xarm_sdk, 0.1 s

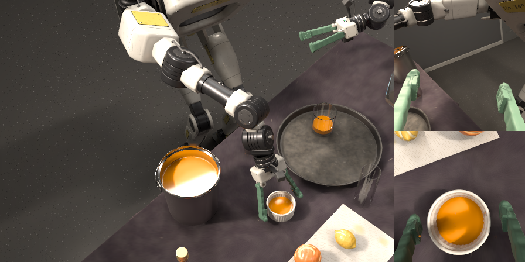R 898 -151 33, 47 8 -88, 17 -99 0, 124. L 455 200 204, -20 -96 -19, -86 26 -43, 124. Camera 1684 -681 1585, -59 21 -78, 42 91 -7
right.set_servo_cartesian([898.0, -150.6, 33.2, -179.7, -28.6, 9.5])
right.set_gripper_position(850)
left.set_servo_cartesian([455.3, 200.1, 204.1, -113.4, -61.9, -170.7])
left.set_gripper_position(850)

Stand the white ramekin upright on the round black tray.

right.set_servo_cartesian([897.8, -150.6, 33.5, -179.7, -28.6, 9.5])
right.set_gripper_position(576)
left.set_servo_cartesian([455.2, 200.1, 204.1, -113.4, -61.9, -170.8])
